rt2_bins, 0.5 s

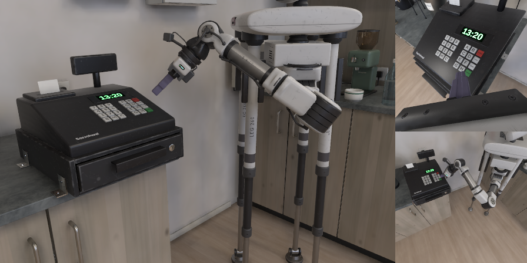R 471 -492 1116, 1 -73 -69, -100 -3 1, 0. Camera 1446 -362 1298, -95 -1 -30, -1 100 -2

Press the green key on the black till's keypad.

0 125 108 95 128 128 128 255
